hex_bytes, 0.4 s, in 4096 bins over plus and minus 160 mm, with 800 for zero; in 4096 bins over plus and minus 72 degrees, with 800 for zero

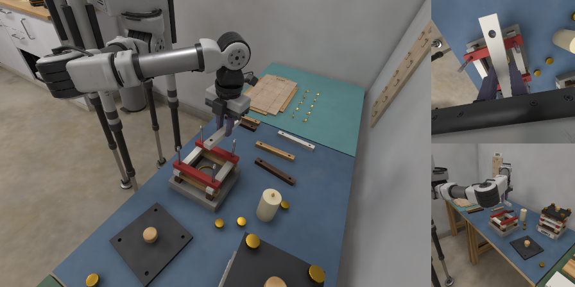R 48 394 477, 0 100 1, 80 0 -60, 21. Base. Camera 613, 4 69 73, 100 -6 0

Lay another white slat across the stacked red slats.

69C8828147FF7F977FE21800800800
